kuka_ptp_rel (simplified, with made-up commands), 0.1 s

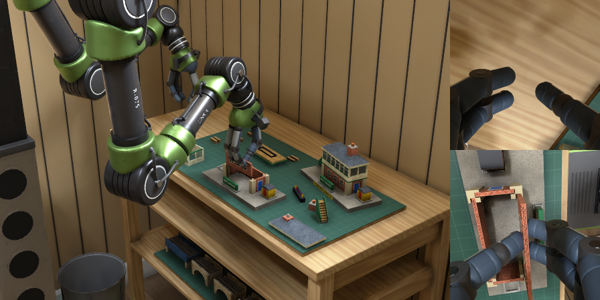R joints -20 -2 119 -12 -86 -164, 452 -109 99, -12 -5 -99, -99 -1 12, 0, tips 0 -7 144, 12 7 146, -12 7 146. L joints 21 20 88 42 -105 101, 575 338 93, 0 0 -100, 34 -94 0, 18, tips 0 18 145, 12 -17 147, -12 -17 147. Torso joints 702. Base. Camera -471 -1318 862, 53 73 -44, 81 -59 -1

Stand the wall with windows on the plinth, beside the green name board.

R: PTP_REL {A1 -0.12, A2 -0.03, A3 -0.20, A4 -0.06, A5 0.20, A6 0.15}
L: GRIP(17.4)
